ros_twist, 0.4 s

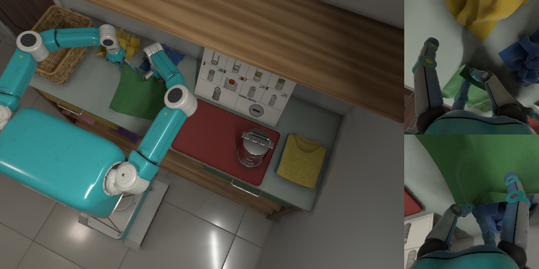R 547 -109 86, 2 0 -100, 91 42 1, 0, tips 0 -3 123, 75 0 122, 0 10 122, -76 0 122. L 541 108 83, 0 0 -100, 100 0 0, 0, tips 0 3 124, 75 0 122, 0 -4 127, -75 0 122. Base. Camera -44 -583 1330, 31 14 -94, 40 -92 0

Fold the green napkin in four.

right_twist: {linear: {x: -0.041, y: -0.015, z: 0.024}, angular: {x: -0.01, y: 0.02, z: 0.00}}
right_gripper: {position: 0.000}
right_thumb: {thumb_x: 0.000, thumb_y: 0.000, thumb_z: 0.000}
right_index: {index_x: 0.000, index_y: 0.000, index_z: 0.000}
right_middle: {middle_x: 0.000, middle_y: 0.000, middle_z: 0.000}
right_ring: {ring_x: 0.000, ring_y: 0.000, ring_z: 0.000}
left_twist: {linear: {x: -0.051, y: -0.016, z: 0.029}, angular: {x: 0.00, y: 0.00, z: 0.00}}
left_gripper: {position: 0.000}
left_thumb: {thumb_x: 0.000, thumb_y: 0.000, thumb_z: 0.000}
left_index: {index_x: 0.000, index_y: 0.000, index_z: 0.000}
left_middle: {middle_x: 0.000, middle_y: 0.000, middle_z: 0.000}
left_ring: {ring_x: 0.000, ring_y: 0.000, ring_z: 0.000}
cmd_vel: {linear: {x: 0.000, y: 0.000}, angular: {z: 0.000}}
